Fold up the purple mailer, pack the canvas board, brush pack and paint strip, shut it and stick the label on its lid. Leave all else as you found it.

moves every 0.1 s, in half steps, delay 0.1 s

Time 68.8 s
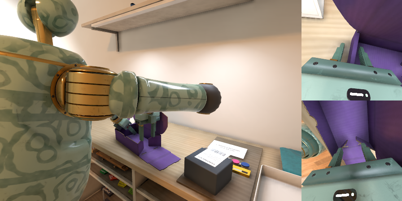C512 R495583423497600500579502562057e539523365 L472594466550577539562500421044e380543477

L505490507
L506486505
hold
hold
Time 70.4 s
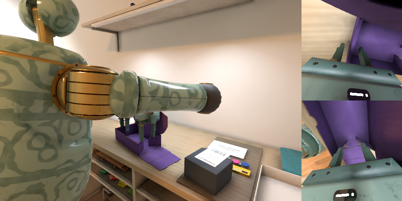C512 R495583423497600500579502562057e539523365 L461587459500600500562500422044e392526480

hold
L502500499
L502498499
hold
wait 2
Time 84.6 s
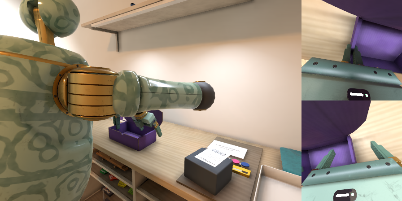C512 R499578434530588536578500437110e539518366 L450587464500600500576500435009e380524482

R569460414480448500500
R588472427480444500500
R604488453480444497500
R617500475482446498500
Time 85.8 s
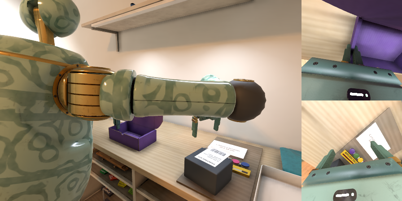C512 R563574413500599514591494542110e547518334 L450587464500600500576500435009e380524482

R606544493484452494500
R591548494487458495500
R567540494489468495500
R535522497492482496500
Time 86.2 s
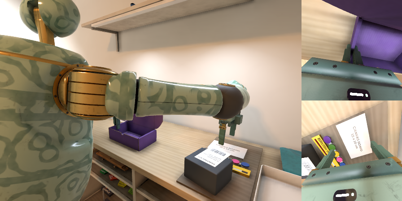C512 R588583411498600502569500573110e543523355 L450587464500600500576500435009e380524482

hold
hold
hold
hold
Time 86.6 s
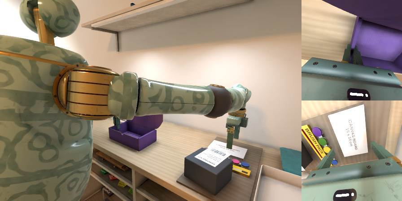C512 R590585411499600500565501576110e542523357 L450587464500600500576500435009e380524482

hold
hold
R498498501
hold
hold
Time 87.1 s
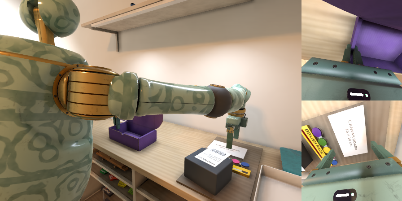C512 R590585411499600500565501576110e542523357 L450587464500600500576500435009e380524482

hold
R501518502
R504536502
R504542502
R501536502
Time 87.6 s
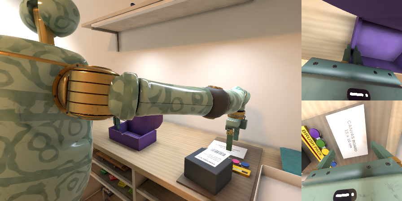C512 R590588411499600500565501576110e541525359 L450587464500600500576500435009e380524482

R500530500
R500528500
R500518500
hold
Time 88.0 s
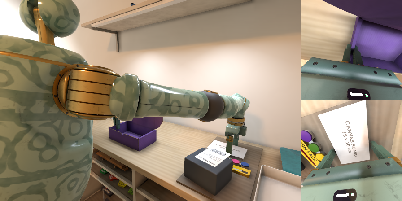C512 R591596411499600500565501576110e539528362 L450587464500600500576500435009e380524482

hold
R499502498500498500495
R499498498
hold
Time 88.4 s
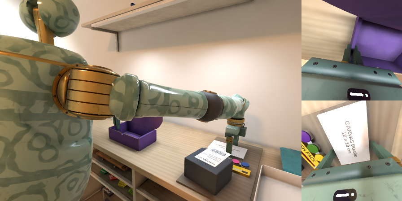C512 R591596412499600500565501576110e539528362 L450587464500600500576500435009e380524482

R499490498500500500495
R493452497
R483412497502500499495e527456451
R458404496
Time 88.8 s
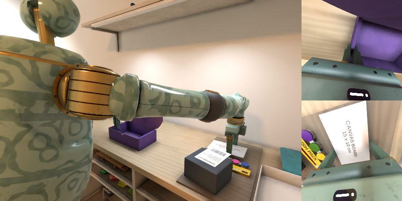C512 R590592411499600499565501576100e541527360 L450587464500600500576500435009e380524482

R428416492502502499500
R409434489502502499505
R397450487
R390472488501500502500
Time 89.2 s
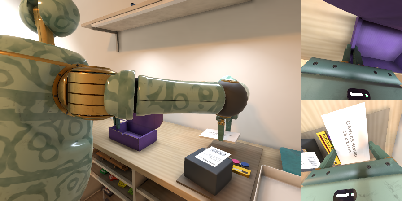C512 R578575411502600501565498576099e546518344 L450587464500600500576500435009e380524482

R385486487
R385496487501500502500
R386498488503500500500
R386500488
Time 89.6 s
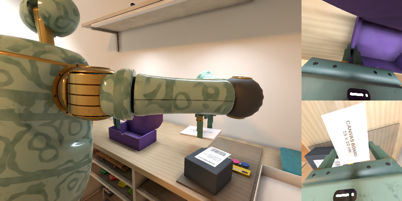C512 R555571408503600503565496576099e547516334 L450587464500600500576500435009e380524482

R384500490
R383500495502500499500
R385500504
R390504522
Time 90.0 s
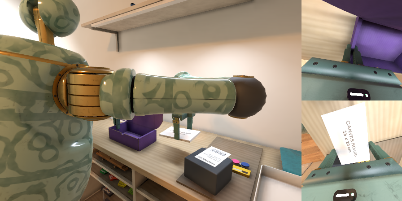C512 R531571407504600505565494575099e547515334 L450587464500600500576500435009e380524482

R397506542503500500500
R403508560
R410510570503500498500
R416510575
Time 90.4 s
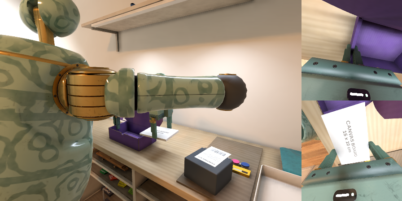C512 R507572417505600506565492575099e543515356 L450587464500600500576500435009e380524482

R418510578504500499500
R418510578
R418510578504500499500
R419510580503500498500
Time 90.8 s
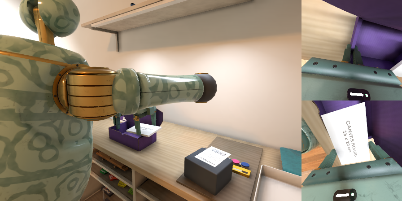C512 R492575431506600507566491575099e536516373 L450587464500600500576500435009e380524482

R425510574503498498500
R451506545
R482500516503500500500
R498498501
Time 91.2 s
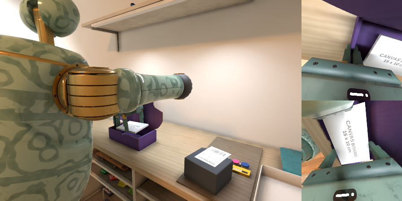C512 R477577445508599508565489575099e523516389 L450587464500600500576500435009e380524482

hold
hold
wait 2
R502500499
hold
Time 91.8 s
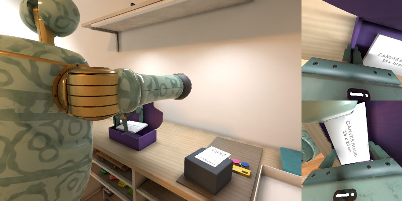C512 R477577445507599509565488575099e523517389 L450587464500600500576500435009e380524482

R500498497
hold
hold
R503522505498498501500
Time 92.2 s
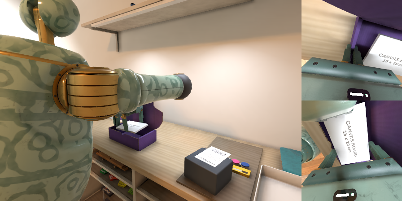C512 R477577445507599509565488575099e524517388 L450587464500600500576500435009e380524482

R505546511497496502500
R504558509497498502500
R502558503498500504500
R499554498495500506500
